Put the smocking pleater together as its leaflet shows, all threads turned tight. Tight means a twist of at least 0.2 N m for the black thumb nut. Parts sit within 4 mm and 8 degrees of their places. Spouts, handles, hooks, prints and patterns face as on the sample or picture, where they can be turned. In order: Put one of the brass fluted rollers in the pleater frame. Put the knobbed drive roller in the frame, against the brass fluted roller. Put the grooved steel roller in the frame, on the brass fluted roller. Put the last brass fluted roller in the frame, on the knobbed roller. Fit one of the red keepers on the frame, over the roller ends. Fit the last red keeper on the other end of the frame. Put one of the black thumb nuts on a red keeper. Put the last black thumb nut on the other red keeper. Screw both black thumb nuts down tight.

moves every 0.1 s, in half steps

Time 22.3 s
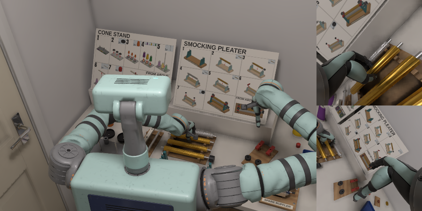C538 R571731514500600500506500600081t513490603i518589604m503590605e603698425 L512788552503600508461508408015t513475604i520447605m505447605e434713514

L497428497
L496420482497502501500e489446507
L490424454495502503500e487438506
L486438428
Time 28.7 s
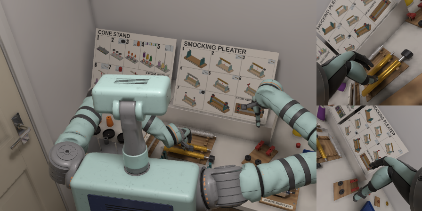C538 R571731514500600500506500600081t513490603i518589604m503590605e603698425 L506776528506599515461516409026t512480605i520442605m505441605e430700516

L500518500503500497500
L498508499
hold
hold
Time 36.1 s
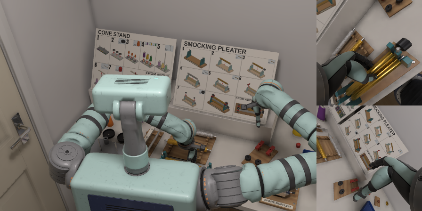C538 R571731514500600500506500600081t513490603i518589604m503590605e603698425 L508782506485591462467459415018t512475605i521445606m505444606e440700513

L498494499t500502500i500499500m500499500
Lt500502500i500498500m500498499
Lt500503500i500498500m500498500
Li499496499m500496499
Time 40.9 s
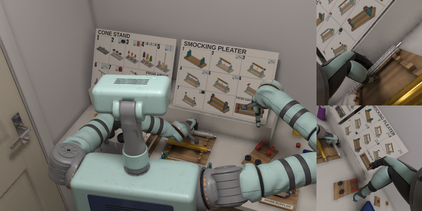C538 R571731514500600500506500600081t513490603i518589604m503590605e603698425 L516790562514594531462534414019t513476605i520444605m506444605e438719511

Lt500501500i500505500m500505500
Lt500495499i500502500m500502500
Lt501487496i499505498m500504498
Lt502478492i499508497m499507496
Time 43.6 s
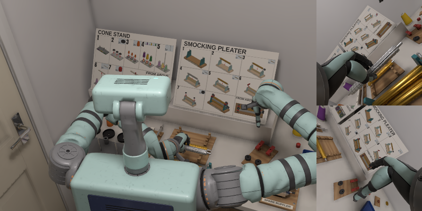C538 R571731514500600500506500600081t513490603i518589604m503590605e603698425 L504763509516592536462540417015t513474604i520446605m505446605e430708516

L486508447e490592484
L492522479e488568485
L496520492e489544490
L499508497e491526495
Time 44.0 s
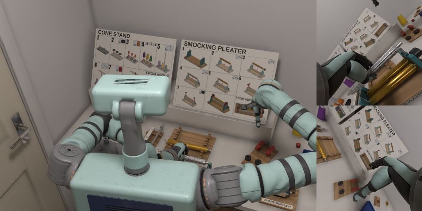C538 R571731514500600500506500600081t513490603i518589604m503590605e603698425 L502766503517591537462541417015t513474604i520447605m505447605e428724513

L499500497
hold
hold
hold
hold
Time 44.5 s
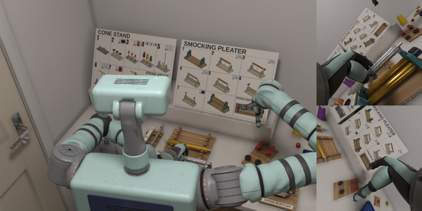C538 R571731514500600500506500600081t513490603i518589604m503590605e603698425 L502767503517591537462541417015t513474604i520447605m505447605e427726512

hold
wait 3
L497508497499504497500e488510498
L497520497499506496500i498510496m500509496e480522496
L497522497
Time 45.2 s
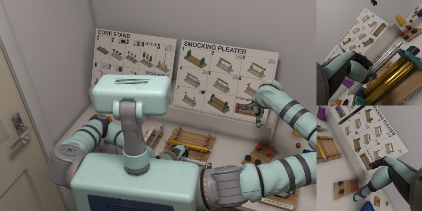C538 R571731514500600500506500600081t513490603i518589604m503590605e603698425 L502770502519591536461541418015t513474604i520447605m505447605e425729512

L497518497
L497514497
L497514497
L497516497
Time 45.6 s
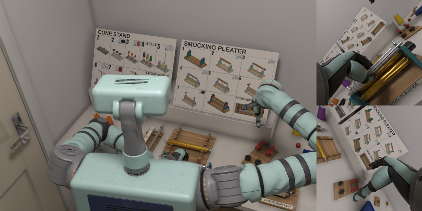C538 R571731514500600500506500600081t513490603i518589604m503590605e603698425 L502775502519591536460541418015t513474604i520447605m506447605e425731511

L497516497
L498516499
L498514499
L497506497
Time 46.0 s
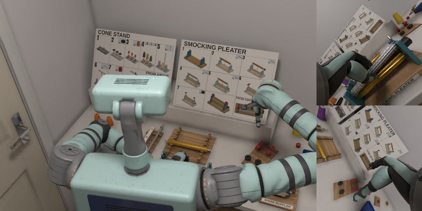C538 R571731514500600500506500600081t513490603i518589604m503590605e603698425 L502779502519591536460541418015t514474604i520446605m506447605e425733510

hold
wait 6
L497496497t500488496i499506498m500505498
Lt500499500i500501500m500501500
Lt500501500i500499500m500499500
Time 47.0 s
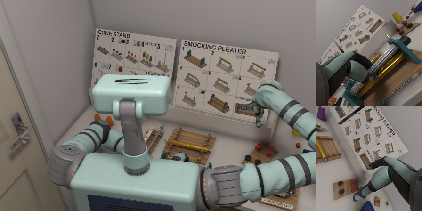C538 R571731514500600500506500600081t513490603i518589604m503590605e603698425 L502780502519591536460541418016t513475604i520446605m506446605e425733510

Lt500501500i500499500m500499500
Lt500501500i500498500m500498500
Lt500502500i500497500m500497500
L498498499
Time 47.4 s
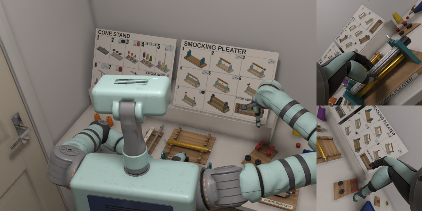C538 R571731514500600500506500600081t513490603i518589604m503590605e603698425 L502779502519591536460541418021t513477605i520444605m506444605e425733510

Lt500503500i500499500
hold
hold
hold
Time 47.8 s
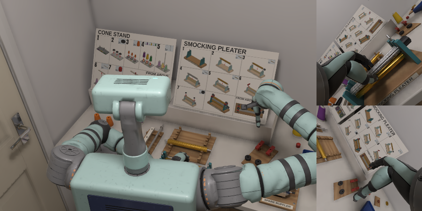C538 R571731514500600500506500600081t513490603i518589604m503590605e603698425 L502779502519591536460541418025t513480605i520442605m506442605e425733510

Li500499500
L496488494
L494470487e488510498
L492454487497500501500e485514495
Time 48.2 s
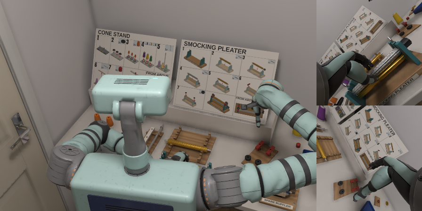C538 R571731514500600500506500600081t513490603i518589604m503590605e603698425 L501777501519591536460541418025t513480605i520442605m506442605e424734509

L491444495491500503500e487500502
L498450518485498508500e491472514
L508470558482498511500e490446524
L514488585482498511500e486438525
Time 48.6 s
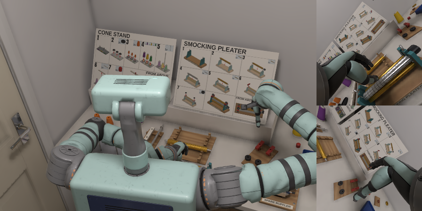C538 R571731514500600500506500600081t513490603i518589604m503590605e603698425 L502768506514596526459530414025t513480605i520442605m506442605e421729512

L516498598483498507500e485448520
L515502602485498506500e489460513
L515506602485498506500e497472508
L514512597483498507500e509480503
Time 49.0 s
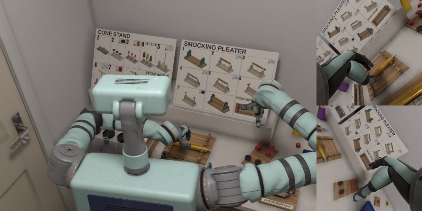C538 R571731514500600500506500600081t513490603i518589604m503590605e603698425 L506769528507599514459516410025t513480605i520442605m506442605e419720515

L513522589480498510500
L508532564480498508500
L505536531488498504500
L499532508495500503500
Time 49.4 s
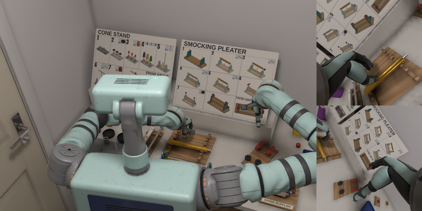C538 R571731514500600500506500600081t513490603i518589604m503590605e603698425 L508776542501600501460501408025t513480605i520442605m506442605e424719515

L497518497
hold
L497500497
hold
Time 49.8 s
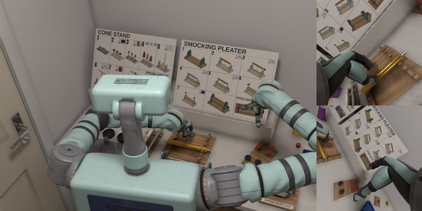C538 R571731514500600500506500600081t513490603i518589604m503590605e603698425 L508779541500600500460500409025t513480605i520442605m506442605e424721514

hold
L498496499
hold
hold
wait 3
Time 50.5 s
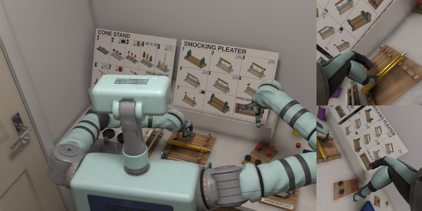C538 R571731514500600500506500600081t513490603i518589604m503590605e603698425 L508779542500600500460500409025t513480605i520442605m506442605e424721514

L496512499
L494528498500498500500
L494536498
L496536499
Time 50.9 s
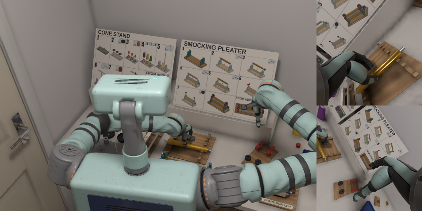C538 R571731514500600500506500600081t513490603i518589604m503590605e603698425 L507786542500600500461500408025t513480605i520442605m506442605e425724513

L498530499
L499522497
L497510497
hold
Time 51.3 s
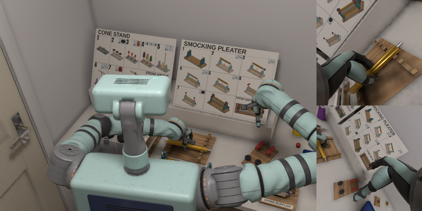C538 R571731514500600500506500600081t513490603i518589604m503590605e603698425 L507790542500600500460500408025t513480605i520442605m506442605e425728512

hold
Lt500496500i500502500m499503500
Lt500494500i500504500m499505500
Lm500505500
Lt499495500i500504500m500499500
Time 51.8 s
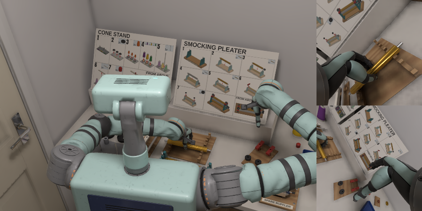C538 R571731514500600500506500600081t513490603i518589604m503590605e603698425 L507790542500600500460500408019t513476605i520445605m505445606e425728512

Lt499500500i500504501m500499500
Lt500492497i500502499m500505498
Lt501484495i499506498m500509497
Lt502477491i498510496m499512495
Lt502479492m499511496
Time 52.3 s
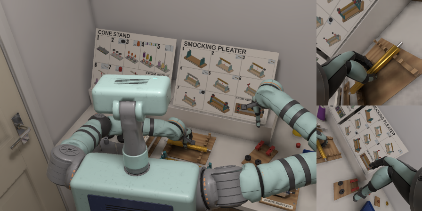C538 R571731514500600500506500600081t513490603i518589604m503590605e603698425 L507790542500600500460500408016t513474604i520445605m505445605e425728512

hold
L498496499i499510497
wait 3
L499492497
L499476497
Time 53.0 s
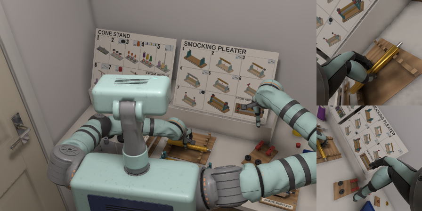C538 R571731514500600500506500600081t513490603i518589604m503590605e603698425 L508789542500600500460500408015t513473604i520445605m505445605e425728512

L498456499e499472510
L498438499496500501500
L497424495488500504500
L497422478478500510500
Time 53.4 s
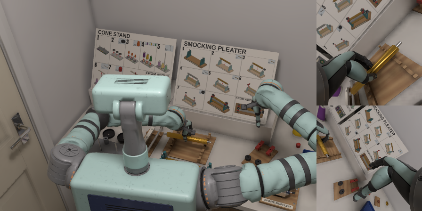C538 R571731514500600500506500600081t513490603i518589604m503590605e603698425 L507776541498600494461493408015t513473604i520445605m505445606e425720514

L495428456468502515500
L493442430468502513500
L493454413473502510500
L491464406478502510500
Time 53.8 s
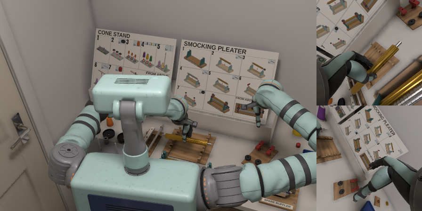C538 R571731514500600500506500600081t513490603i518589604m503590605e603698425 L506766525489596473461471413015t513473604i520445605m505445606e426711516

L490470408480500510500
L492480417477500511500
L493488430473502512500
L497506459479502508500
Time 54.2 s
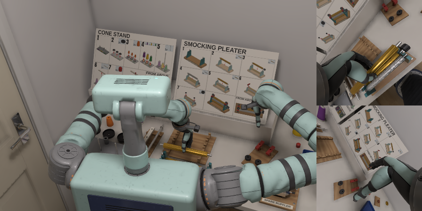C538 R571731514500600500506500600081t513490603i518589604m503590605e603698425 L504763508481589458463454419015t513473604i520445605m505445606e429706516

L499520485488500504500
L497516497495500503500
L496506499497500501500
hold
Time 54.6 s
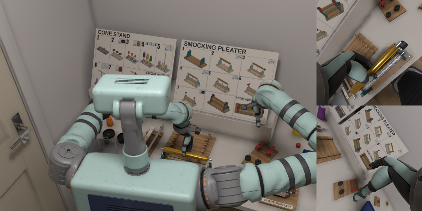C538 R571731514500600500506500600081t513490603i518589604m503590605e603698425 L504767507479587454464450421015t513473604i520445605m505445606e430709516

hold
hold
hold
Lt503481493i499511496m500512495
hold
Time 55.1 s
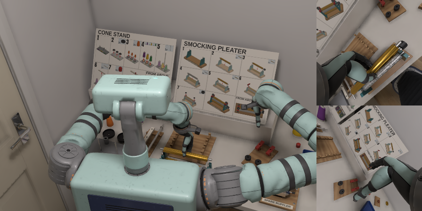C538 R571731514500600500506500600081t513490603i518589604m503590605e603698425 L504767507479587454464450421015t513473604i520445605m505445606e430709515

hold
hold
hold
L498508499502504501500
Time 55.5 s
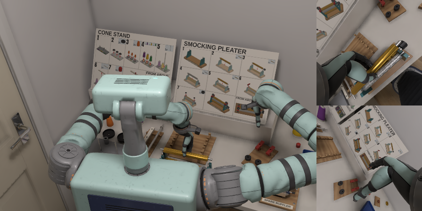C538 R571731514500600500506500600081t513490603i518589604m503590605e603698425 L504767507479587455464450421015t514473604i520445605m506446606e430709515

L498522499503508503500
L498524499501506503500
L498518499
L498516499
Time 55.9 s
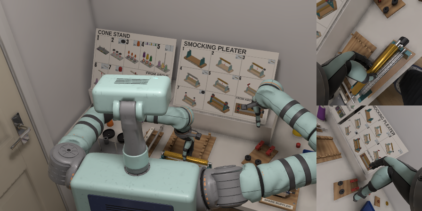C538 R571731514500600500506500600081t513490603i518589604m503590605e603698425 L504773507476587456462450422015t514473604i520445605m506446606e431712515

L498516499
L499514497
L498512499
L496506499
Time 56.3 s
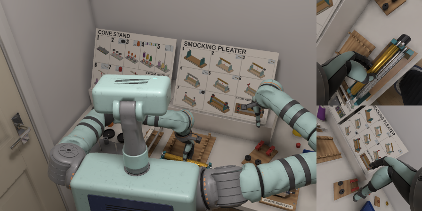C538 R571731514500600500506500600081t513490603i518589604m503590605e603698425 L504777508476587456462450422015t514473604i520445605m506446606e431715514

hold
hold
hold
hold
Ri501500500
Rm501500500 Lt501481493
Ri502500500m502500500
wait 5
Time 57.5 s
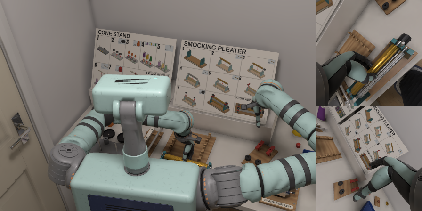C538 R571731514500600500506500600081t513490603i520589604m505590605e603698425 L504777507476587456462450422015t514473604i520445605m506446606e431715514

R504514508500490500500t500505501i500492501m500494500 L499496497t500490497i499506498m499506497
R510534516500478500500t500511501i500486501m500489500 Lt500499500i500501500m500501500
R510540520500474500500t500511501i500486501m500488500 L498496499t500501500i500499500m500499500
R510540520501476498500t500513500i500489500m500488500 L499492502t500502500i500499500m500499500
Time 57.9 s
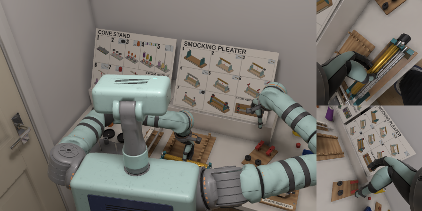C538 R573737517500600500492500600068t513498605i520577606m505580605e603703426 L504777507476587456462450422018t514475605i520444605m506444606e431716514

R511540518501476498500t500511500i500489500m500488500 L502476507t500502500i500498500m500498500
R508538520502476501500t500512500i500489500m500488500 L504458514t500502500i500497500m500497500
R510540520502474501500t500513500i500489500m500488500 L496442518506500496500t500503500i500498500m500497500
R512540521501474498500t500511500i500495500m500488500 L483432520513500494500t500503500i499500500m500499499
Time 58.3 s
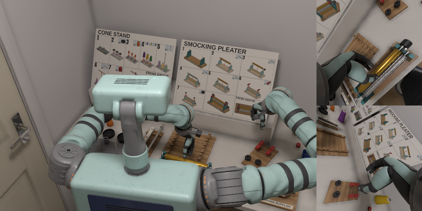C538 R576747522499600500474500596041t513512605i520564606m505567605e602711429 L505769511478588458461452421023t514477604i520441605m506441606e431710515

R510542520501474498500t500509500i500494500m500495500 L450438524513498494500t499503500i500501500
R510544522500474500500t500503500m500495500 L420448532513498494500
R515558530500470500500t500499500i500499500m500499500 L408454537511498493500
R521574539501466498500t500507499i500495499m500494499 L405458538510498495500e401484499
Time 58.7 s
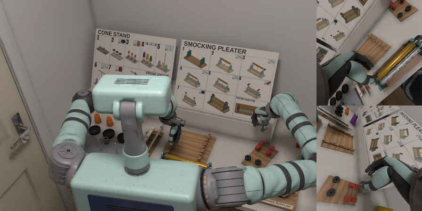C538 R580759528499600500454500589028t513519605i520559606m505559605e599720436 L491758518483593466460462417025t513480604i520442605m506442605e413702518

R520574534501460498500t500502500i500499500m500499500 L405462538511500497500e402488491
R515562524501458498500t500506499i500496499m500497499 L405462538512500496500e403488483
R506546513501468498500t500498500i500501500m500502500 L403460538513498494500
R499534502501480498500 L401462537513498494500
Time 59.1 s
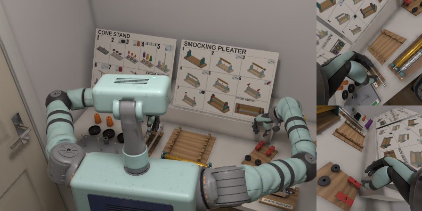C538 R584774534499600499431500572021t513523604i520556605m505557605e592728447 L471750527488596475459472413025t513480604i520442605m506442605e391699514

R497518497 L404462536512498496500
R497506497 L406462536514498496500
R499500497501500498500i500501500 L406462536515498494500
L406462536513498494500
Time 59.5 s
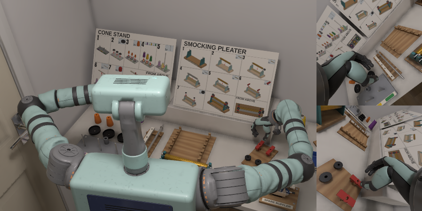C538 R583777534500600500428500569026t513520604i520558605m505559605e590730448 L450742536493599485459484410025t513480604i520442605m506442605e370695504

L407462539513498494500
L407464539515498494500
L410464536514498496500
L418466532512500496500
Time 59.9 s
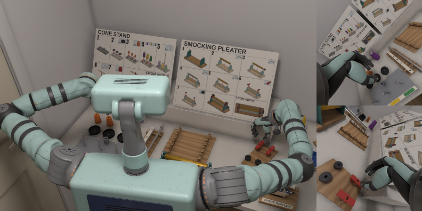C538 R583777534500600500428500569026t513520604i520558605m505559605e590730448 L430734545498600495460495409025t513480604i520442605m506442605e356691490

L435474525509500497500
L457482515507498498500
L479488508
hold
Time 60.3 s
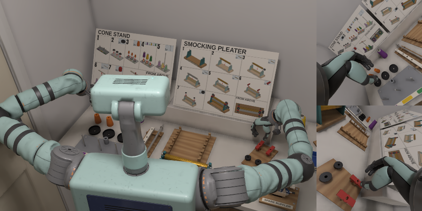C538 R583777534500600500428501570026t513520604i520558605m505559605e590730448 L420730550500600500460500408025t513480604i520442605m506442605e351688483

hold
hold
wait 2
R499496497 L501498496
R499494496
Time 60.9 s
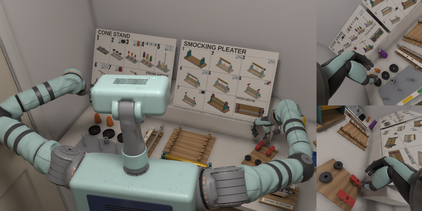C538 R583777534500600500428501570026t513520604i520558605m505559605e590730448 L420730550500600500460500408025t513480604i520442605m506442605e351688483

hold
L501498498
hold
hold
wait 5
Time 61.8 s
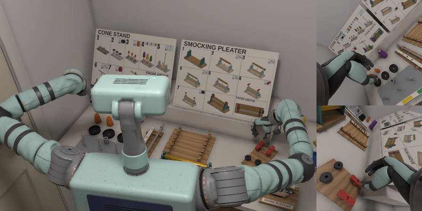C538 R583776534500600500428501570026t513520604i520558605m505559605e591730448 L420731550500600500460500408025t513480604i520442605m506442605e352688483

R499514497502498501500
R499530496
R501538496
R501538498
